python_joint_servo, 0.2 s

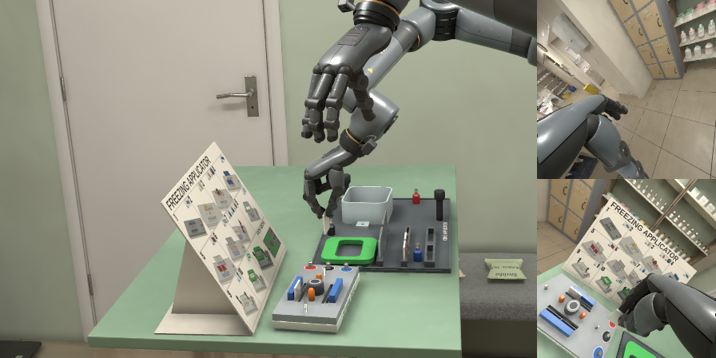R joints 97 56 -101 95 -115 60 -96, 612 -110 173, 1 0 -100, 97 -23 1, 0, tips 17 40 123, 24 56 125, 6 55 125, -13 42 57. L joints 101 82 -72 83 -106 97 -117, 602 336 462, 0 0 -100, -71 -71 0, 96, tips 17 13 122, 29 -106 123, 6 -107 125, -18 -107 121. Torso joints 759. Camera 682 1517 748, 2 -96 -29, -100 0 -7
right.servo_j([1.700, 0.972, -1.756, 1.652, -1.999, 1.040, -1.678])
right.gripper.move(0.000)
right.move_thumb(0.017, 0.040, 0.123)
right.move_index(0.024, 0.056, 0.125)
right.move_middle(0.006, 0.055, 0.125)
right.move_ring(-0.013, 0.042, 0.057)
left.servo_j([1.764, 1.428, -1.254, 1.450, -1.852, 1.691, -2.044])
left.gripper.move(0.096)
left.move_thumb(0.017, 0.013, 0.122)
left.move_index(0.029, -0.106, 0.123)
left.move_middle(0.006, -0.107, 0.125)
left.move_ring(-0.018, -0.107, 0.121)
torso.move(0.759)

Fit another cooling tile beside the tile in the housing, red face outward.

right.servo_j([1.679, 0.804, -1.756, 1.454, -1.982, 1.016, -1.687])
right.move_thumb(0.018, 0.050, 0.120)
right.move_index(0.024, 0.050, 0.123)
right.move_middle(0.006, 0.050, 0.122)
right.move_ring(-0.013, 0.041, 0.057)
left.servo_j([1.764, 1.428, -1.254, 1.449, -1.852, 1.692, -2.044])
